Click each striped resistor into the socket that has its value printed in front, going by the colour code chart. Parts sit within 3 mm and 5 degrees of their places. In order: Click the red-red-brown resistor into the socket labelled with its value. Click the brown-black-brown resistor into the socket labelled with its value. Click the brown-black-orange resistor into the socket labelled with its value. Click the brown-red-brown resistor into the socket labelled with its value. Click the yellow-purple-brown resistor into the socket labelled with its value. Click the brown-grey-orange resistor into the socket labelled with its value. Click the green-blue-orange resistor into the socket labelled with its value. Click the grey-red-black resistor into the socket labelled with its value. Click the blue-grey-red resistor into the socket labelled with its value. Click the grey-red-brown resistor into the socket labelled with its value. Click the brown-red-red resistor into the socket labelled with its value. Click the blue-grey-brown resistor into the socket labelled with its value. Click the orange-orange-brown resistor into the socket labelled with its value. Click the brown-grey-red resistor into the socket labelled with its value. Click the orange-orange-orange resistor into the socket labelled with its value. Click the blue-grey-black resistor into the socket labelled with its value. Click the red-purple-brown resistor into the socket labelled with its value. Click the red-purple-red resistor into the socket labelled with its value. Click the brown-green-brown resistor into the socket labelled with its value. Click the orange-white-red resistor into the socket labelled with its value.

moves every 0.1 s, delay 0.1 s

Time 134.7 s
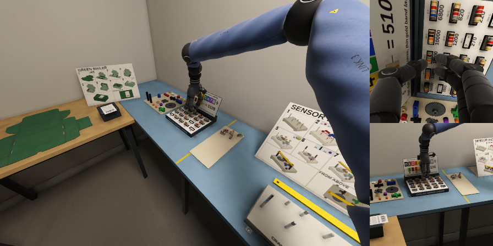C538 R522611432505600503427506432015t500481676i515518678m485518678e586492348

R533499451500497499500e548486480
R534499451501495498500e547487478
R536499453502494498500e546489477
R538499455502493498500e545490475
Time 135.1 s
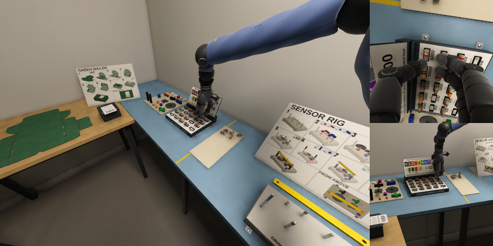C538 R534611415507600506430509429016t500480677i515518678m485518678e601486341

R540499456502493497500e544491473
R540500459502493497500e541493473
R535501465502493498500e536496475
R528502473502494498500
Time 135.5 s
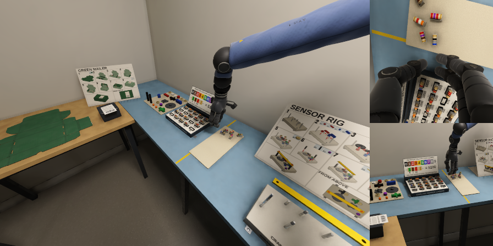C538 R551612397509599512439515423016t500480677i515518678m485519678e621482329

R517507484
R507511492500499499500
R501513497
R500509499
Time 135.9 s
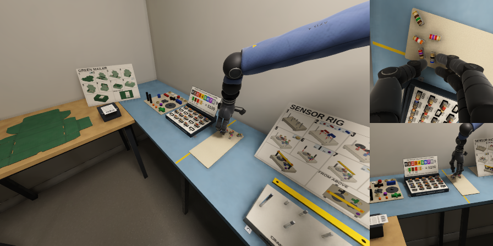C538 R558615391510599514442517420016t500480677i515518678m485519678e629482323

R499504499
R499500499
hold
hold
R498503499
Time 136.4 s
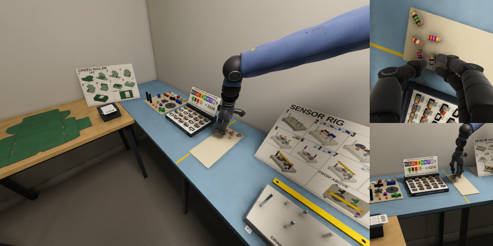C538 R558617391510599514442517420016t500480677i515518678m485519678e629484324

R497507499
R497511499
R498511499
R499508499
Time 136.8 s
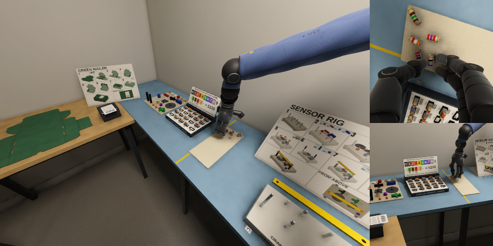C538 R558621391510599513442517420016t500480677i515518678m485519678e629486326

R499504500500500500500
R499501499e500501501
R499500499
hold
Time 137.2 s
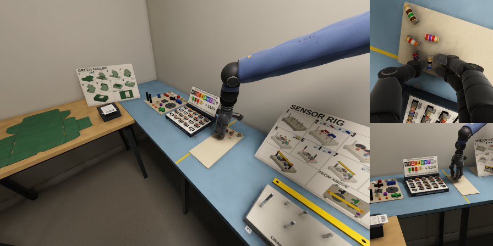C538 R558624391510599513442517420016t500480677i515518678m485519678e629487327

hold
Rt500505500i500495500m500495500
R499500499
Rt500501500i500495500m500495500
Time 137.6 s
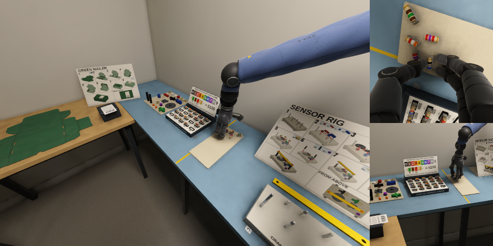C538 R558624391510599513442517420012t500482677i515516678m485517678e629487327

Rt500498500i500495500m500495500
Ri500495500m500495500
R499498499i500494500m500495500
R499493499t500502499i500499499m500499499
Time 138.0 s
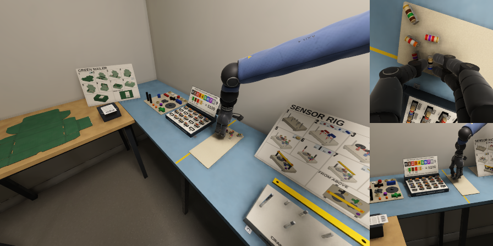C538 R558624391510599513442517420008t500481677i515512678m485512678e629487327

R498487500499501500500t500511496i500494497m500494497
R491479501497504502500t500520491i500488494m500488494
R481474503495507504500t500525488i500483492m500483492
R467475505492512507500t500523489i500482492e486499508
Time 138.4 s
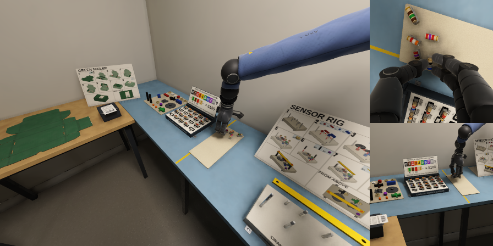C538 R556619391509599511440514421004t500484676i515510678m485510678e628485326

R455481506490515508500m500482492e480505516
R446489507492512507500t500521490i500482491e474509522
R443495507495507505500e469510524
R443499506e464509524
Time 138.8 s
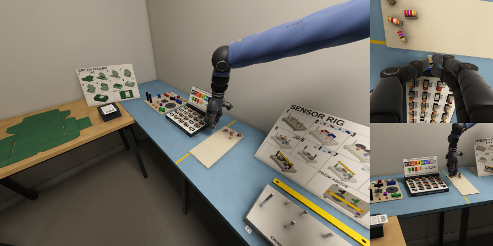C538 R536611394499600498426498433003t500485676i515510678m485510678e616486334

R446500506499501501500e462507522
R455503504e467507518
R467507503e476509514
R482508501
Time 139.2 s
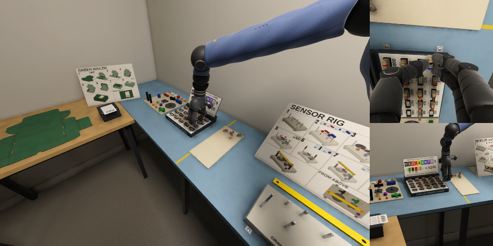C538 R517612396498600496424496435003t500485676i515510678m485510678e604488341

R493507500
R498504499
hold
hold
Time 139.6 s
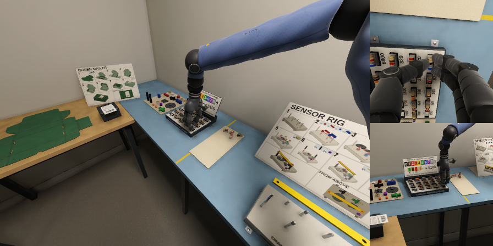C538 R512615397498600496424496435003t500485676i515510678m485510678e600490343

hold
R498499500502502499500
R496501500503503499500
R496502500503502499500
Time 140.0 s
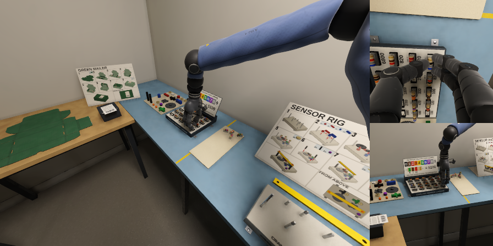C538 R512615397498600498423497436003t500485676i515510678m485510678e600490343

R497504500
R498505500
R499506499
R499509500
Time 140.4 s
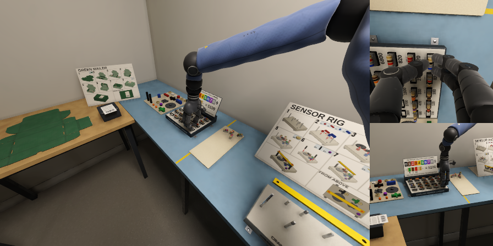C538 R511617397499600500423499437003t500485676i515510677m485510678e600491344

R499511500
R499515500
R499517500
R499518500
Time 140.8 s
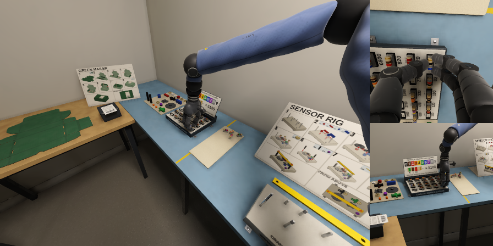C538 R511619398499600500423499437003t500484675i515510677m485510677e600492346

R499516500
R499509500
R499502500e499500500
R499498500e500497499
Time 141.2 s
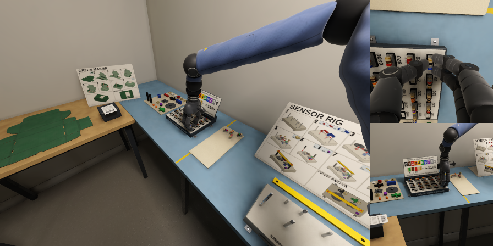C538 R511618398499600500423499437003t500484675i515510677m485510677e599492346

R499495500
R499494500
hold
hold
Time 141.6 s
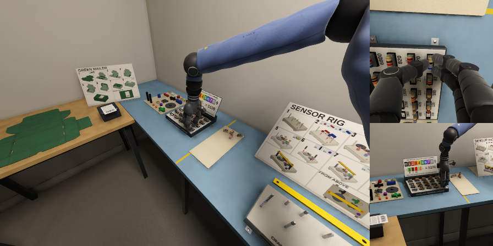C538 R511618397499600499423499437003t500485676i515510677m485510678e599491344

R498496500t500511495i500491496m500491496
Rt500500499i500500499m500499500
R498492500t500499500i500502500m500502500
R499487500t500498500i500503500m500503500
R502484499t500496500i500504500m500504500
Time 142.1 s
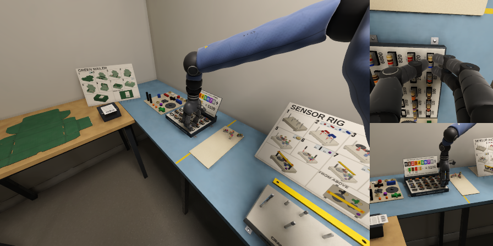C538 R511616397499600500423499437005t500483676i515511677m485511678e600490344

R506485499t500488501i500514501m500514500
R518490499t500488501i500515501m500515500
R532496500e523497489
R546499500i500506500
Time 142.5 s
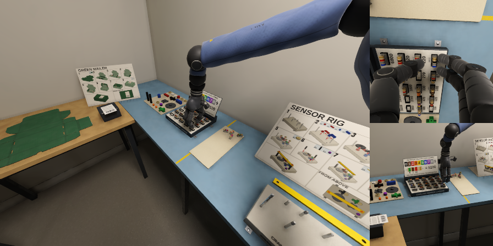C538 R517611397499600500423499437030t500472677i515524678m485524678e603488341

R554498500500499500500t500499500
R560499500500494500500m500501500e540500480
R560499500500487499500e535497478
R557500500500478499500e530495478
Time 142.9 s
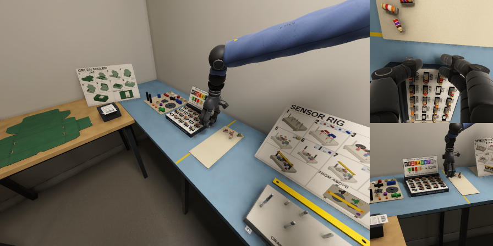C538 R540612398498600500427498432035t500470677i515528678m485528678e619487333

R554502500500472499500
R544506499500473499500
R532511499500478498500e517509494
R517512500500486498500e513516501
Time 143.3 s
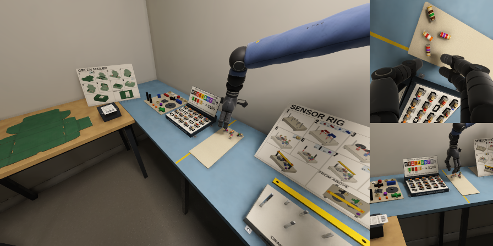C538 R563614398499600499460499408035t500470677i515528678m485528678e633486324

R506510500e509517505
hold
R498500499
hold
